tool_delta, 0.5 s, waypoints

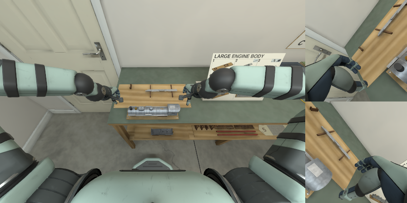R 183 450 340, 0 100 0, 0 0 100, 70, tips 13 -2 105, 18 81 105, 3 81 105, -10 81 102. L -203 470 342, -1 100 -1, 1 -1 -100, 30, tips 12 -18 105, 20 -61 105, 5 -60 105, -8 -34 55. Base. Head 0 55. Camera 1455, 0 82 57, 100 0 0

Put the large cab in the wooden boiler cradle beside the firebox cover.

R495502510500500500501t500500500i500500500m500501500r500500500 L499500500500500500501t500500500i500500500m500500500r500500500 B500500500
